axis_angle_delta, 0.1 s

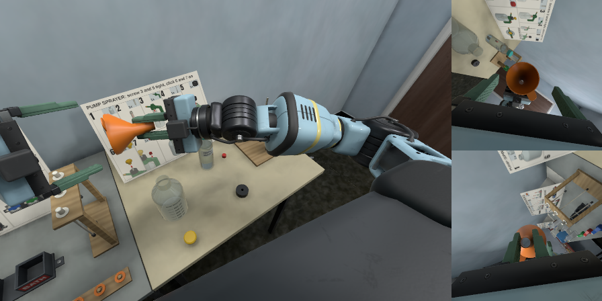R 510 1 1110, 47 87 -16, -42 6 -91, 24. L 482 101 1139, 54 -78 -32, 44 -7 90, 110. Base. Head -24 47. Camera 146 -32 1385, 62 -28 -74, -41 -91 0

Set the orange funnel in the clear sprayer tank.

right position: 0.1 0.4 0.3; rotation: 0.97 -0.22 0.14 1.0; gripper: 1.9
left position: 0.0 0.0 0.0; rotation: 0.11 -0.98 -0.14 0.1
head: 0.1 0.0
